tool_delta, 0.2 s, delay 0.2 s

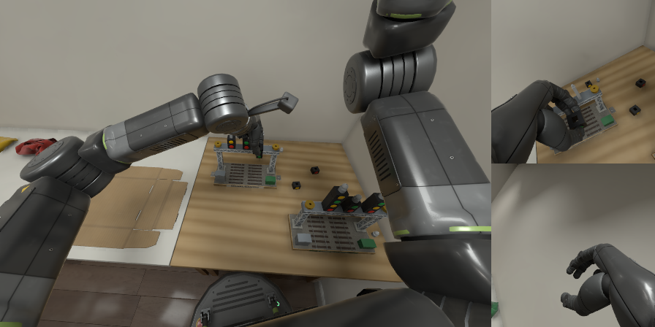R -47 -104 325, -59 68 43, -51 -73 46, 31, tips 14 23 124, 24 70 125, 6 70 125, -10 40 66, -22 39 59. L 39 329 342, 26 97 -2, -8 0 -100, 22, tips 14 -27 124, 23 -64 125, 6 -64 125, -10 -43 56, -22 -42 51. Base. Head -11 46. Camera 583, 1 76 65, 100 -1 0

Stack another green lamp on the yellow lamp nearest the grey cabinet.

R500500500500500500501t500500500i500501500r500500500l501500500 L468446419500500500485t502480494i499511497m499509496r500501500l501500500 B500500500
